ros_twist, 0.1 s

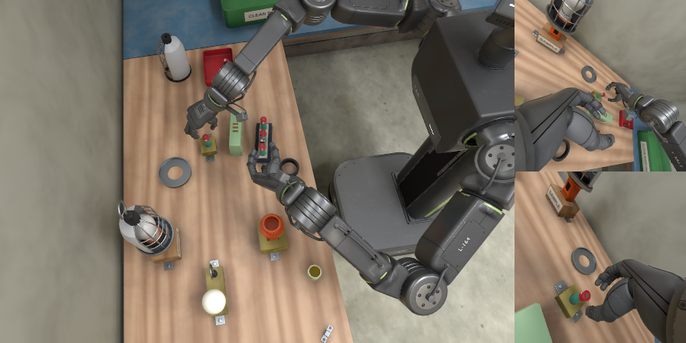R 701 -77 96, 4 -14 -99, 96 30 -1, 35, tips 12 15 105, 20 63 106, 6 63 105, -8 33 55, -18 33 50. L 554 80 230, -9 -99 -11, -78 1 62, 35, tips 12 -16 105, 20 -63 105, 6 -63 105, -8 -34 55, -18 -33 50. Base. Camera 594 453 959, -2 -41 -91, -99 14 -4

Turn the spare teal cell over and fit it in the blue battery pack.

right_twist: {linear: {x: 0.003, y: 0.006, z: -0.007}, angular: {x: 0.00, y: 0.00, z: 0.00}}
right_gripper: {position: 0.036}
right_thumb: {thumb_x: 0.000, thumb_y: 0.000, thumb_z: 0.000}
right_index: {index_x: 0.000, index_y: 0.000, index_z: 0.000}
right_middle: {middle_x: 0.000, middle_y: 0.000, middle_z: 0.000}
right_ring: {ring_x: 0.000, ring_y: 0.000, ring_z: 0.000}
right_little: {little_x: 0.000, little_y: 0.000, little_z: 0.000}
left_twist: {linear: {x: 0.000, y: 0.000, z: 0.000}, angular: {x: 0.00, y: 0.00, z: 0.00}}
left_gripper: {position: 0.035}
left_thumb: {thumb_x: 0.000, thumb_y: 0.000, thumb_z: 0.000}
left_index: {index_x: 0.000, index_y: 0.000, index_z: 0.000}
left_middle: {middle_x: 0.000, middle_y: 0.000, middle_z: 0.000}
left_ring: {ring_x: 0.000, ring_y: 0.000, ring_z: 0.000}
left_little: {little_x: 0.000, little_y: 0.000, little_z: 0.000}
cmd_vel: {linear: {x: 0.000, y: 0.000}, angular: {z: 0.00}}
